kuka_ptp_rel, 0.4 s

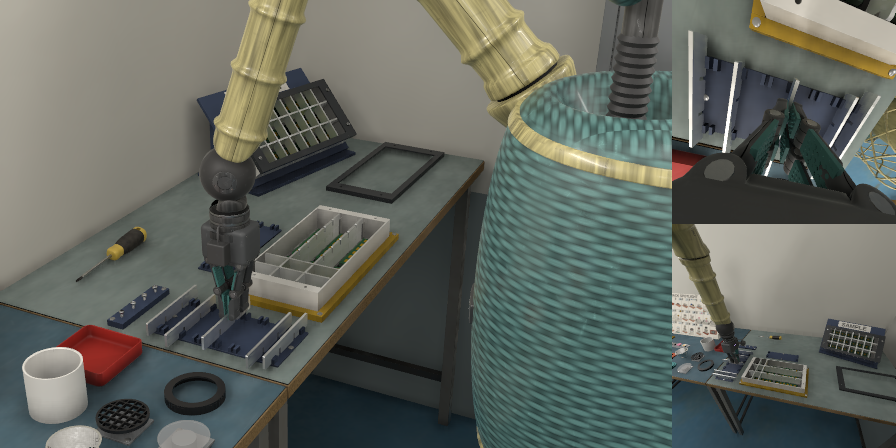R joints 142 3 2 125 -12 -18 -66, 591 -216 50, -1 0 -100, -98 22 1, 3. Torso joints 592. Base. Camera 185 1008 790, 17 -89 -42, -98 -20 2

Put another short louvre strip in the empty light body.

PTP_REL {A1 5.79, A2 6.36, A3 -2.16, A4 1.87, A5 -10.14, A6 -4.35, A7 -14.25}
GRIP(0.0)
